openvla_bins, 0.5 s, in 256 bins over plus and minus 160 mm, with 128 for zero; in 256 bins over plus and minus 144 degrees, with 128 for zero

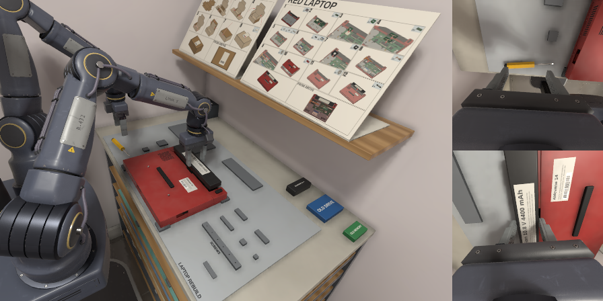R -112 36 914, -10 82 56, -80 27 -53, 47. L -424 -92 998, -10 83 55, 58 50 -64, 80. Base. Camera 620, 10 -83 -55

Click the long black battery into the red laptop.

130 132 128 128 128 128 87 128 128 128 128 128 128 186 128 128 128
